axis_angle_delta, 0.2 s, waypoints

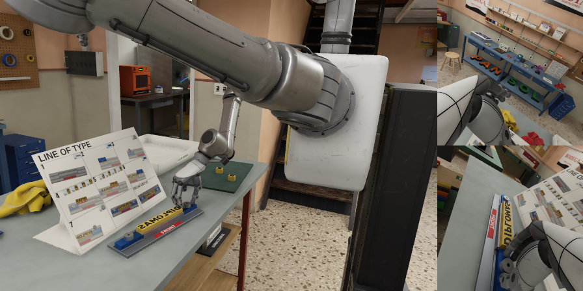R 470 -130 45, 1 -1 -100, 62 78 0, 30, tips 15 28 134, 26 73 136, 7 74 135, -11 44 71. L 582 100 588, 44 -70 -57, -80 -59 11, 104, tips 9 10 133, 25 -112 135, 6 -113 135, -11 -113 131. Base. Camera 59 791 542, 30 -91 -27, -94 -33 4

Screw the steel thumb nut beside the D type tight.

right position: 0.1 -0.1 0.0; rotation: 0.01 0.02 1.00 50.0; gripper: 2.9; thumb: 0.1 0.1 0.0; ring: 0.0 0.0 0.0
left position: 0.0 0.1 0.0
base: 0.0 0.0 0.0
